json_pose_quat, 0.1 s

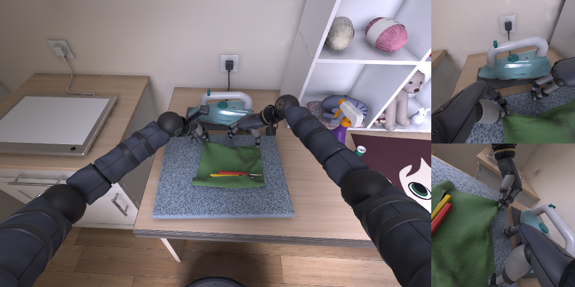R 644 -109 777, -2 4 -100, 41 91 3, 95, tips 16 -6 124, 24 104 125, 6 104 125, -10 40 66, -22 39 60. L 642 37 797, -1 -48 -88, -99 -14 9, 0, tips 15 -42 125, 21 -51 126, 5 -49 126, -13 -47 122, -28 -49 109. Base. Head 0 50. Camera 127 0 1378, 64 0 -77, 0 -100 0
{"right": {"position": [0.644, -0.109, 0.777], "rotation": [0.014, -0.209, -0.978, -0.018], "gripper": 0.095, "thumb": [0.016, -0.006, 0.124], "index": [0.024, 0.104, 0.125], "middle": [0.006, 0.104, 0.125], "ring": [-0.010, 0.040, 0.066], "little": [-0.022, 0.039, 0.060]}, "left": {"position": [0.642, 0.037, 0.797], "rotation": [0.192, 0.738, -0.628, 0.156], "gripper": 0.000, "thumb": [0.015, -0.042, 0.125], "index": [0.021, -0.051, 0.126], "middle": [0.005, -0.049, 0.126], "ring": [-0.013, -0.047, 0.122], "little": [-0.028, -0.049, 0.109]}, "base": [0.000, 0.000, 0.000], "head": [0.000, 0.874]}

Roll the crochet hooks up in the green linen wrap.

{"right": {"position": [0.644, -0.111, 0.777], "rotation": [0.014, -0.209, -0.978, -0.019], "gripper": 0.096, "thumb": [0.016, -0.006, 0.123], "index": [0.024, 0.104, 0.124], "little": [-0.021, 0.039, 0.060]}, "left": {"position": [0.643, 0.039, 0.796], "thumb": [0.017, -0.063, 0.116], "index": [0.020, -0.037, 0.120], "middle": [0.005, -0.042, 0.123]}, "head": [0.000, 0.872]}
